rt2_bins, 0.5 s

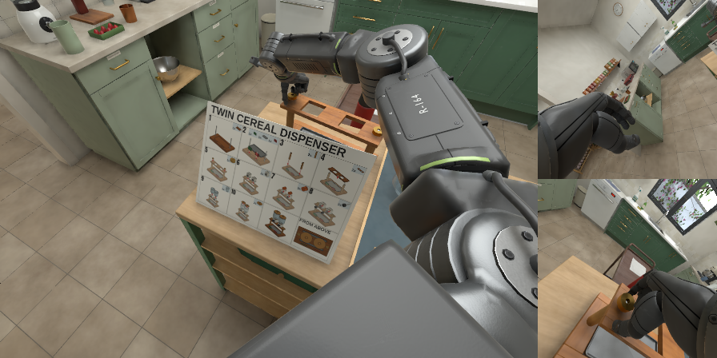R 647 -460 182, 0 0 -100, 34 -94 0, 27, tips 12 15 104, 12 73 106, 5 36 62, -8 34 55, -18 33 50. L 571 329 456, 36 -11 -93, -79 50 -36, 16, tips 13 -25 105, 20 -53 105, 5 -54 106, -8 -34 55, -18 -33 50. Base. Head -33 52. Camera 118 -42 633, 52 -33 -79, -54 -84 0

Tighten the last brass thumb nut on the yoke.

0 116 133 127 128 128 128 187 128 128 128 129 120 127 128 128 128 128 128 128 128 128 128 129 128 128 128 128 128 202 128 128 128 128 128 128 128 128 128 128 128 128 128 128 128 128 128 128 128 128
